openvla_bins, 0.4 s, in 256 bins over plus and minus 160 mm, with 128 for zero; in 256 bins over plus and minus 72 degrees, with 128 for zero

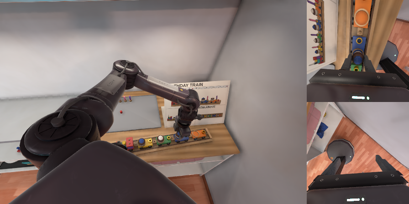R 409 424 222, 0 67 74, 74 50 -45, 110. L 154 191 694, 1 67 74, 18 73 -66, 36. Base. Head 42 48. Camera 721, 0 -67 -74

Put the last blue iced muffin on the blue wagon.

128 128 128 128 128 128 255 127 131 131 128 128 128 78 128 128 128 128 128
